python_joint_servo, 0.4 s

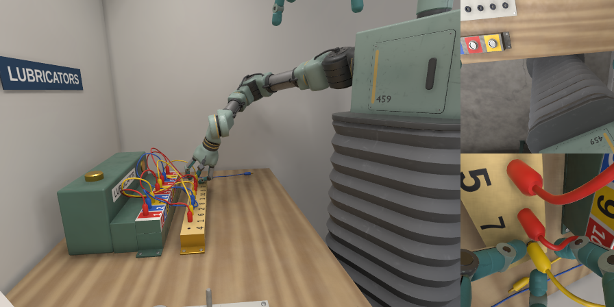R joints 61 79 -90 111 69 -91 137, 396 -562 66, 19 -47 -86, 38 -77 51, 29, tips 0 -20 146, 21 14 147, -18 12 147. L joints 130 9 -85 85 -98 129 -54, 382 -23 518, 0 0 -100, 0 -100 0, 142, tips 0 82 147, 71 -41 147, -71 -41 147. Torso joints 474. Base. Camera 736 344 384, -46 -86 -23, -88 48 -3
right.servo_j([1.062, 1.384, -1.562, 1.943, 1.212, -1.580, 2.387])
right.gripper.move(0.029)
right.move_thumb(0.000, -0.020, 0.146)
right.move_index(0.021, 0.014, 0.147)
right.move_middle(-0.018, 0.012, 0.147)
left.servo_j([2.264, 0.151, -1.478, 1.476, -1.702, 2.256, -0.943])
left.gripper.move(0.142)
left.move_thumb(0.000, 0.082, 0.147)
left.move_index(0.071, -0.041, 0.147)
left.move_middle(-0.071, -0.041, 0.147)
torso.move(0.474)
base.move(0.000, 0.000, 0.000)

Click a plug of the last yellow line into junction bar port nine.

right.servo_j([1.150, 1.398, -1.470, 1.611, 1.817, -1.496, 1.820])
right.gripper.move(0.026)
right.move_thumb(0.000, -0.020, 0.147)
right.move_index(0.019, 0.011, 0.147)
right.move_middle(-0.017, 0.010, 0.147)
left.servo_j([2.264, 0.151, -1.479, 1.476, -1.702, 2.256, -0.944])
